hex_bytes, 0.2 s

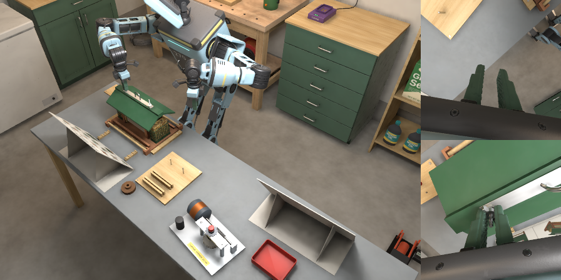R -497 1201 1582, 0 100 0, 54 0 -84, 12. L -101 1124 1326, 0 100 0, 18 0 98, 20. Base. Camera 1440, -2 72 70, 100 3 0

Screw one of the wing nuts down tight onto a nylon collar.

8008008008037FFD3DF0F800800800800800800D12800800800
